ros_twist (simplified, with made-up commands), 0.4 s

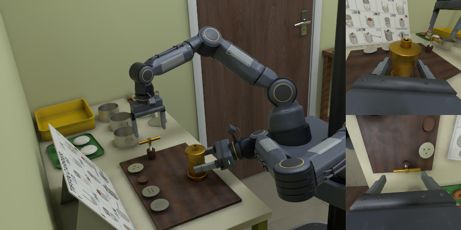R 567 -306 129, 0 0 -100, 100 2 0, 98. L 483 -96 72, 88 -41 -24, -42 -91 0, 77. Base. Camera 933 917 786, -32 -84 -43, -91 40 -10

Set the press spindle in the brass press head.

right_twist: {linear: {x: 0.026, y: 0.020, z: -0.050}, angular: {x: 0.00, y: 0.00, z: -0.04}}
right_gripper: {position: 0.098}
left_twist: {linear: {x: -0.001, y: 0.000, z: 0.003}, angular: {x: 0.00, y: 0.00, z: 0.00}}
left_gripper: {position: 0.045}
cmd_vel: {linear: {x: 0.000, y: 0.000}, angular: {z: 0.000}}
